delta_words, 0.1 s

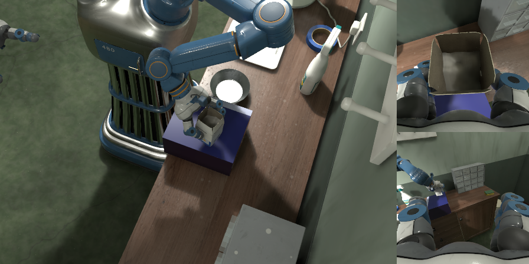R -459 933 642, 76 7 -65, -65 20 -73, 115, tips 0 -72 116, 15 70 117, -15 70 117. L 51 1086 527, 59 67 -46, -62 0 -79, 58, tips 0 40 116, 15 -41 118, -15 -40 117. Camera 2117, 2 91 42, 100 -2 0

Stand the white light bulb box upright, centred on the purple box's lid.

R right 0 L down 3 away 22 ccw 9 close 15t500497499i500501500m500503500
